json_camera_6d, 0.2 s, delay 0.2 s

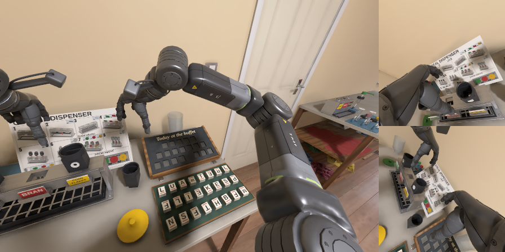R -173 -11 437, -20 78 60, -87 -42 26, 89, tips 15 -6 125, 24 98 126, 6 99 126, -10 40 66, -22 39 59. L -409 7 388, -15 75 64, 59 59 -56, 90, tips 15 6 125, 24 -99 125, 6 -99 126, -10 -40 66, -22 -39 59. Base. Head -42 29. Camera 577, 5 -85 -53
{"right": {"position": [-0.173, -0.011, 0.437], "rotation": [-0.451, 0.468, -0.760, -0.870, -0.421, 0.257], "gripper": 0.089, "thumb": [0.015, -0.006, 0.125], "index": [0.024, 0.098, 0.126], "middle": [0.006, 0.099, 0.126], "ring": [-0.010, 0.040, 0.066], "little": [-0.022, 0.039, 0.059]}, "left": {"position": [-0.409, 0.007, 0.388], "rotation": [0.796, -0.290, 0.532, 0.586, 0.590, -0.556], "gripper": 0.090, "thumb": [0.015, 0.006, 0.125], "index": [0.024, -0.099, 0.125], "middle": [0.006, -0.099, 0.126], "ring": [-0.010, -0.040, 0.066], "little": [-0.022, -0.039, 0.059]}, "base": [0.000, 0.000, 0.000], "head": [-0.735, 0.498]}

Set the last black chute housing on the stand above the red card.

{"right": {"position": [-0.177, -0.010, 0.436], "rotation": [-0.450, 0.470, -0.759, -0.871, -0.417, 0.258], "gripper": 0.089, "thumb": [0.015, -0.006, 0.125], "index": [0.024, 0.099, 0.126], "middle": [0.006, 0.100, 0.126], "ring": [-0.010, 0.041, 0.066], "little": [-0.021, 0.039, 0.059]}, "left": {"position": [-0.413, 0.008, 0.387], "rotation": [0.795, -0.294, 0.530, 0.588, 0.588, -0.556], "gripper": 0.090, "thumb": [0.015, 0.006, 0.125], "index": [0.024, -0.099, 0.125], "middle": [0.006, -0.099, 0.125], "ring": [-0.010, -0.040, 0.066], "little": [-0.022, -0.039, 0.060]}, "base": [-0.039, -0.022, -0.065], "head": [-0.733, 0.499]}
